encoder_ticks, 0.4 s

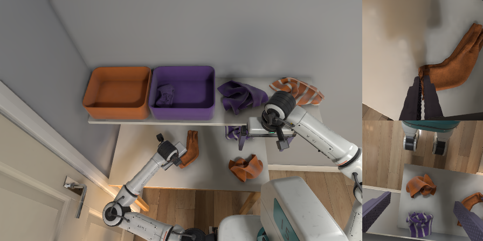R joints 155 -2 -121 61 -21 103 -128, 372 13 1115, 0 0 -100, 0 100 0, 128. L joints 63 74 -49 119 -96 96 85, 425 342 812, 21 -4 -98, 66 -73 17, 6. Torso joints 188. Base. Camera -3 202 1923, 51 11 -86, 6 -99 -8
3811,2020,673,2740,1814,3218,593,128,2765,2885,1490,3403,958,3140,3010,6,188,0,0,2048

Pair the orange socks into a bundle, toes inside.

3811,2020,673,2740,1814,3218,593,128,2806,2768,1452,3422,831,3227,3198,6,188,0,0,2048
